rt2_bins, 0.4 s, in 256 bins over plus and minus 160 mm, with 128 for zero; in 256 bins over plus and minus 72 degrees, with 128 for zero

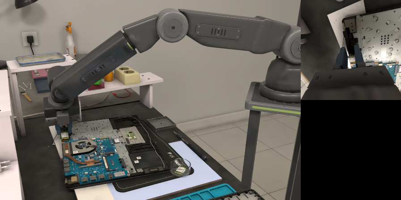R 604 179 47, 21 -27 -94, -79 -62 0, 21. Camera 42 901 477, 34 -87 -36, -93 -36 0

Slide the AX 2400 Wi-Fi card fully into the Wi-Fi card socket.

0 127 130 127 128 128 128 213
